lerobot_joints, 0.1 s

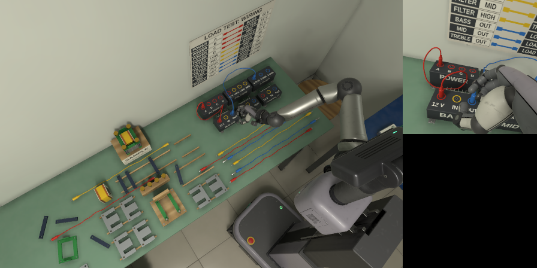R joints 112 50 41 120 18 45 -27, 537 -106 133, 33 51 -79, 88 -48 6, 10, tips 14 23 90, 14 56 92, 5 36 62, -8 33 55. Torso joints 796. Base. Camera 232 446 1329, 28 -28 -92, -69 -72 1
{"j1.pos": 112.3, "j2.pos": 50.4, "j3.pos": 41.4, "j4.pos": 119.5, "j5.pos": 17.8, "j6.pos": 44.7, "j7.pos": -27.4, "grip.pos": 13, "thumb_x.pos": 14.4, "thumb_y.pos": 23.1, "thumb_z.pos": 90.1, "index_x.pos": 14.4, "index_y.pos": 55.7, "index_z.pos": 91.6, "middle_x.pos": 5.2, "middle_y.pos": 36.1, "middle_z.pos": 62.4, "ring_x.pos": -8.2, "ring_y.pos": 33.5, "ring_z.pos": 55.2, "t1.pos": 796.5, "forward.pos": 0.0, "left.pos": 0.0, "turn_left.pos": 0.0}

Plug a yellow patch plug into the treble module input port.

{"j1.pos": 106.5, "j2.pos": 40.4, "j3.pos": 43.2, "j4.pos": 118.5, "j5.pos": 16.1, "j6.pos": 46.3, "j7.pos": -27.0, "grip.pos": 13, "thumb_x.pos": 14.4, "thumb_y.pos": 23.8, "thumb_z.pos": 90.4, "index_x.pos": 14.4, "index_y.pos": 55.5, "index_z.pos": 92.0, "middle_x.pos": 5.2, "middle_y.pos": 36.2, "middle_z.pos": 62.6, "ring_x.pos": -8.2, "ring_y.pos": 33.5, "ring_z.pos": 55.3, "t1.pos": 796.9, "forward.pos": -0.1, "left.pos": 0.1, "turn_left.pos": 0.0}
